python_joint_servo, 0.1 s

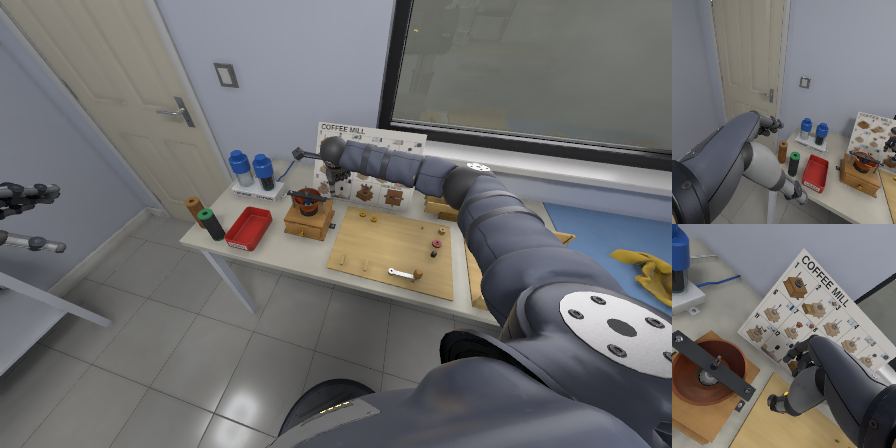R joints 72 38 -78 78 41 -77 76, 681 -274 174, 0 1 -100, 85 -53 0, 37, tips 15 12 125, 15 85 126, 6 44 74, -10 40 66, -21 39 59. L joints 21 54 9 115 79 -62 39, 541 295 401, 28 -70 -65, -95 -12 -28, 96, tips 15 12 123, 21 -106 124, 4 -106 125, -13 -107 122, -28 -104 102. Torso joints 784. Base. Head -24 49. Camera 121 -33 672, 60 -27 -75, -41 -91 0
right.servo_j([1.259, 0.661, -1.360, 1.362, 0.709, -1.337, 1.327])
right.gripper.move(0.037)
right.move_thumb(0.015, 0.012, 0.125)
right.move_index(0.015, 0.085, 0.126)
right.move_middle(0.006, 0.044, 0.074)
right.move_ring(-0.010, 0.040, 0.066)
right.move_little(-0.021, 0.039, 0.059)
left.servo_j([0.361, 0.951, 0.150, 2.000, 1.377, -1.078, 0.677])
left.gripper.move(0.096)
left.move_thumb(0.015, 0.012, 0.123)
left.move_index(0.021, -0.106, 0.124)
left.move_middle(0.004, -0.106, 0.125)
left.move_ring(-0.013, -0.107, 0.122)
left.move_little(-0.028, -0.104, 0.102)
torso.move(0.784)
base.move(0.000, 0.000, 0.000)
head.move(-0.418, 0.853)

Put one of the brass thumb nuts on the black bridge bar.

right.servo_j([1.207, 0.762, -1.374, 1.391, 0.716, -1.205, 1.243])
right.gripper.move(0.031)
right.move_thumb(0.015, 0.015, 0.125)
right.move_index(0.015, 0.075, 0.126)
right.move_middle(0.007, 0.044, 0.075)
right.move_ring(-0.010, 0.040, 0.065)
left.servo_j([0.363, 0.952, 0.148, 2.002, 1.375, -1.079, 0.681])
